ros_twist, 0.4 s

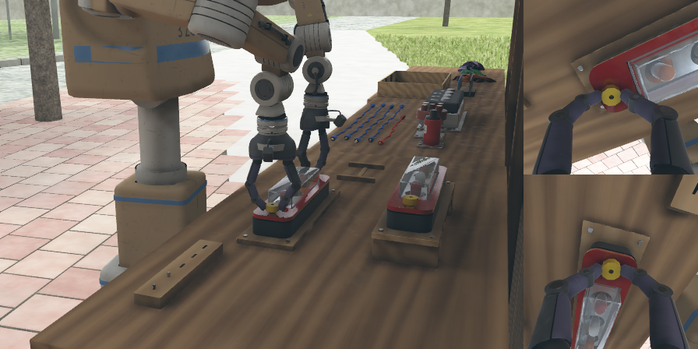R 326 -222 77, 0 3 -100, -100 -4 0, 21, tips 0 -19 146, 0 19 146. L 371 59 77, -2 -7 -100, -51 -86 7, 21, tips 0 20 146, 0 -18 146. Base. Camera 546 -1360 476, -20 94 -28, 98 21 0

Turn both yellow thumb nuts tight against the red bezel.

right_twist: {linear: {x: 0.001, y: -0.001, z: 0.004}, angular: {x: -0.02, y: 0.03, z: -1.06}}
right_gripper: {position: 0.008}
right_thumb: {thumb_x: 0.000, thumb_y: -0.033, thumb_z: 0.012}
right_index: {index_x: 0.000, index_y: 0.043, index_z: 0.015}
left_twist: {linear: {x: -0.002, y: -0.002, z: 0.005}, angular: {x: 0.02, y: -0.06, z: -1.06}}
left_gripper: {position: 0.020}
left_thumb: {thumb_x: 0.000, thumb_y: 0.026, thumb_z: 0.009}
left_index: {index_x: 0.000, index_y: -0.039, index_z: 0.012}
cmd_vel: {linear: {x: 0.000, y: 0.000}, angular: {z: 0.000}}
